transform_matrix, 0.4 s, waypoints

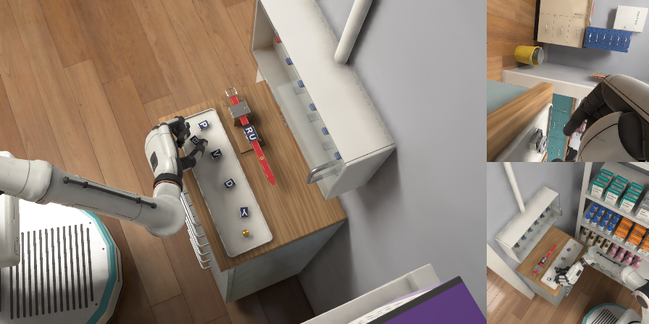R 660 124 60, 68 53 -51, -60 80 4, 23, tips 21 36 176, 21 98 178, 9 62 106, -14 57 94, -30 56 85. Base. Camera 652 -423 1361, 9 33 -94, 99 -16 4
matrix: -0.429 -0.600 0.675 0.660 -0.283 0.799 0.531 0.124 -0.858 0.036 -0.512 0.060; gripper: 0.023; thumb: 0.021 0.036 0.176; index: 0.021 0.098 0.178; middle: 0.009 0.062 0.106; ring: -0.014 0.057 0.094; little: -0.030 0.056 0.085
base: 0.000 0.000 0.000

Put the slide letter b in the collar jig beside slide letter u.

matrix: -0.445 -0.558 0.700 0.659 -0.258 0.829 0.497 0.122 -0.858 0.041 -0.512 0.019; index: 0.021 0.097 0.178; middle: 0.008 0.062 0.105; ring: -0.014 0.057 0.093
